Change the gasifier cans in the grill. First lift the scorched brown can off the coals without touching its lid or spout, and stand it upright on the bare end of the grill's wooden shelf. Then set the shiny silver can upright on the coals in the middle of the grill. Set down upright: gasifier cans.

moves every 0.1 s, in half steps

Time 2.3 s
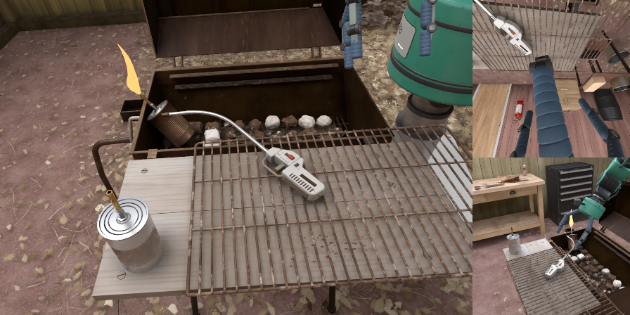C546 R553563369504579439568543560128e620405455

hold
R491502504
R478508511498502502500
R458516522497504503500
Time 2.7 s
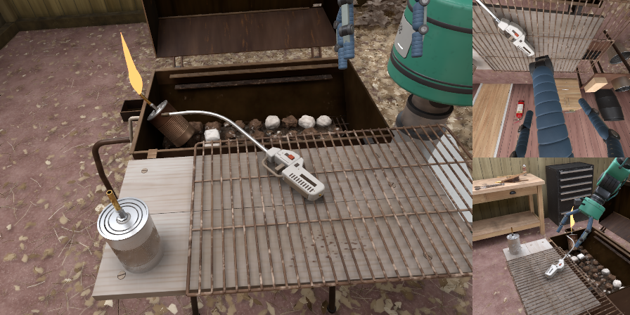C546 R549564370502579438568544559128e618406455

R441522531497504505500
R427528539497506505500
R417532543497506507500
R414534546498506509500
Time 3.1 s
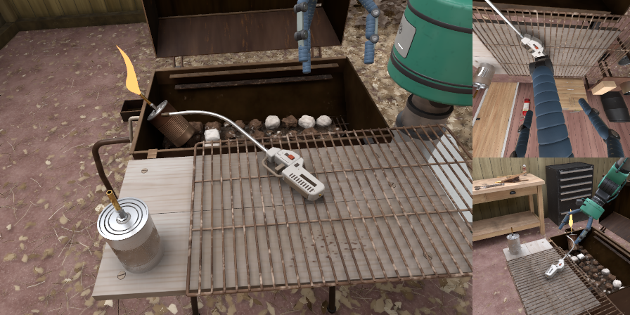C546 R533570379498577436568548555128e608411455

R414534546500506508500
R414534546502506508500
R412534546504506507500
R414534548508506508500
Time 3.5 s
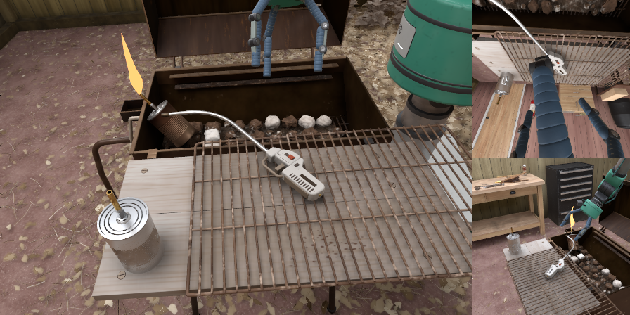C546 R514578389492577437568550553128e595417456

R414534548512506508500
R412536546516504507500
R412536546520504506500
R412534548524504507500
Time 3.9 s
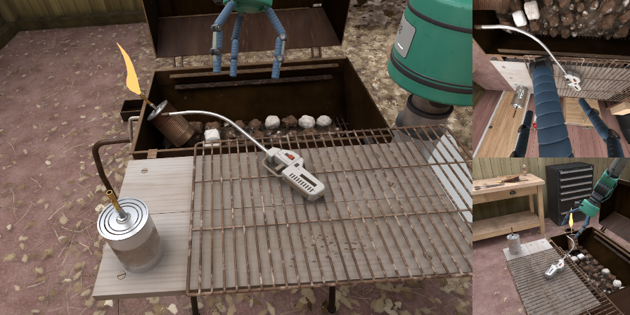C546 R495586400487584447567546558128e583423457

R415534550528504506500
R412534548531504503500
R412534548535504502500
R412536548537504502500
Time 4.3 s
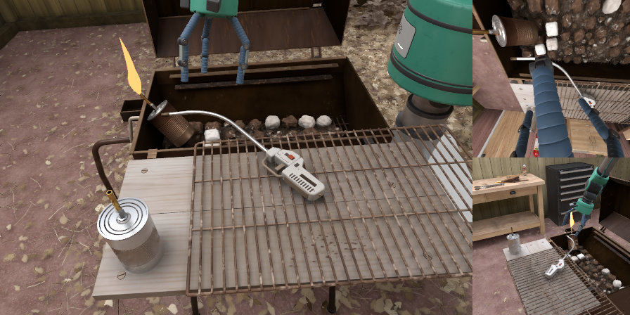C546 R476594411486594468568533566128e569427454

R413536550537502502500
R414538548535502500500
R421540542533502501500
R432542536529500502500
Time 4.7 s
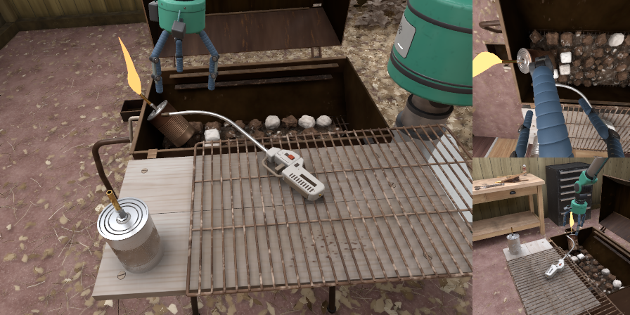C546 R459603421486599491569516571128e556436450

R447542528523500501500
R463536518515502501500
R475526510509502502500
R489514505
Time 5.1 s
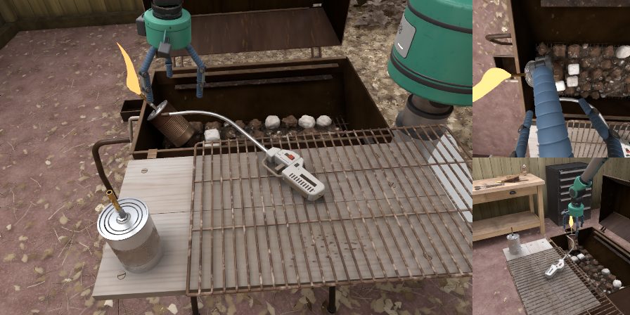C546 R451610425487599501569509572128e548445447

hold
hold
hold
R500502500502500500494
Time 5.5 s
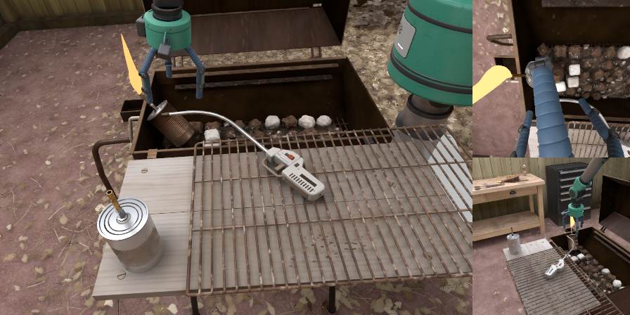C546 R451610425486599501569509572128e547445447

R496514501
R494532499502502500500
R492548502504502499500
R490556502504502501500
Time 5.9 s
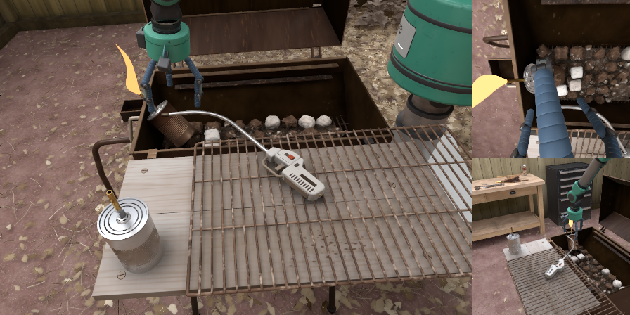C546 R450618426487599504570506571122e544450445

R490558502
R492558502
R492554502
R495552503
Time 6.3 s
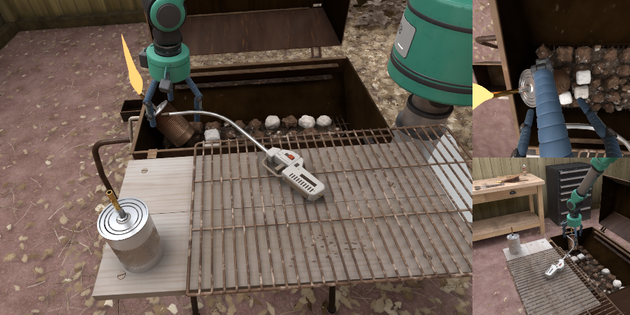C546 R448631426487599504570506571122e539460444

R497540503
R496528501
R498514500
hold
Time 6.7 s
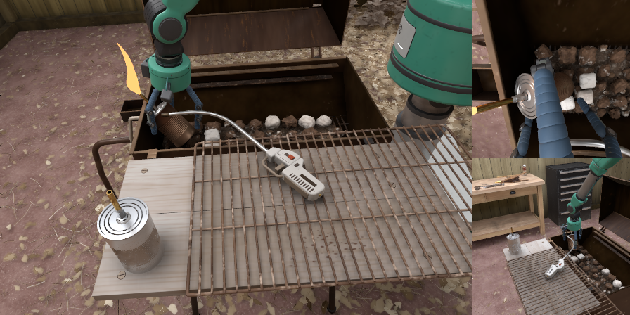C546 R447637426487599504570506571122e536465443

hold
R500498500500500500460
R500498500500500500460
R500498500500500500460
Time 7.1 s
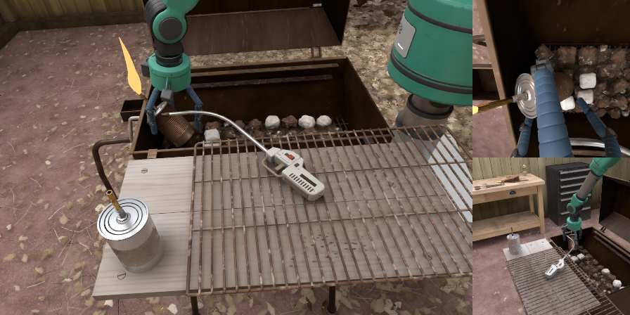C546 R447636426487599504570507571122e536464443

hold
hold
R502500500500500500460
R502500500500500500480
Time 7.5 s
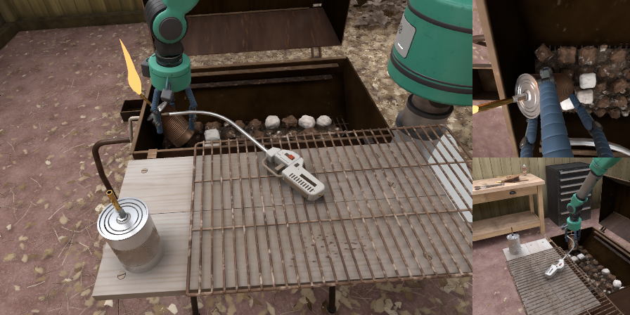C546 R447636426487599504570506571088e536464443

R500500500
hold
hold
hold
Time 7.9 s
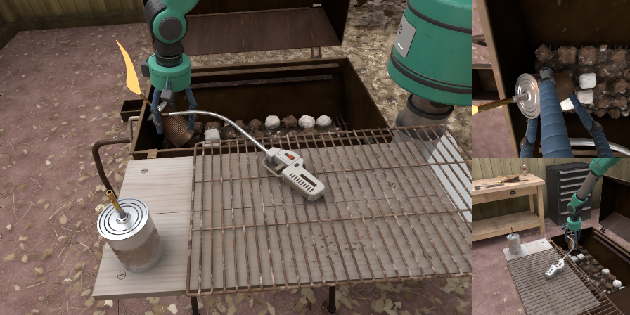C546 R447636426487599504570506571088e536464443

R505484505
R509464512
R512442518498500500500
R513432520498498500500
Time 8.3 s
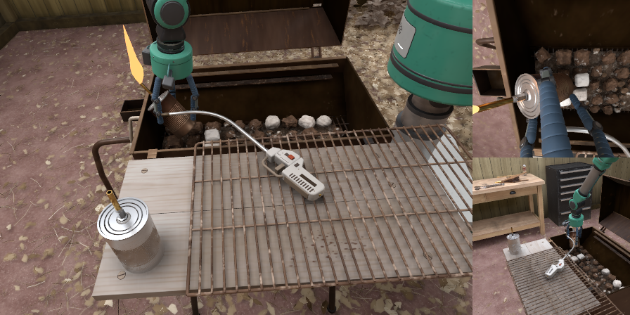C546 R449628429486599503570508571089e539458445

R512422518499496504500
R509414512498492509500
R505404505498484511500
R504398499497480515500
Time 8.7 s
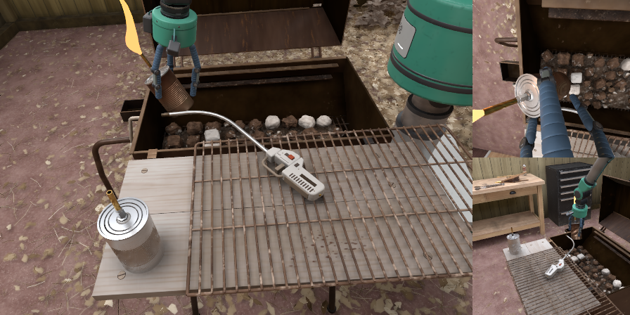C546 R451608431478598500562514577089e549443450

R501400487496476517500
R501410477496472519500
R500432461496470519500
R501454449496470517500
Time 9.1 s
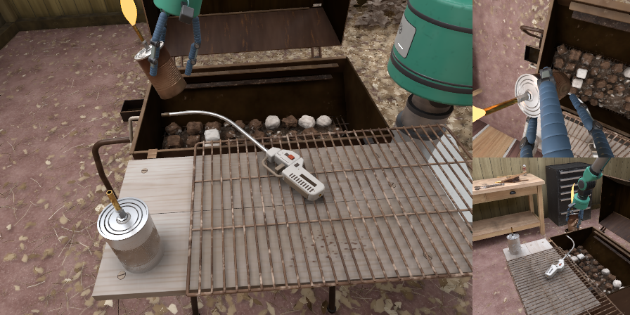C546 R451591425465593491542524588088e562430452

R498474437496468517500
R497484429496468517500
R498492425494468518500
R497496421494468518500
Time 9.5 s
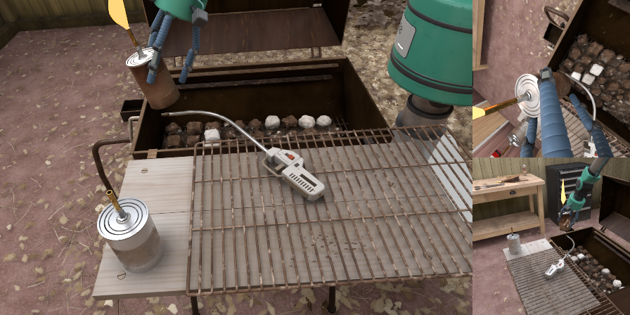C546 R451588409457588479516530594088e566429449

R499498420494466518500
R500498416491466516500
R500498416491466516500
R498498418491468516500
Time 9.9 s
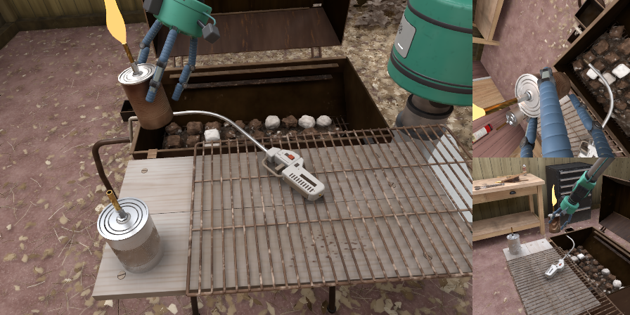C546 R450588391454581465488534593088e573440448

R500498416491468516500
R500500416492468518500
R499508414489468517500
R500516416489468515500
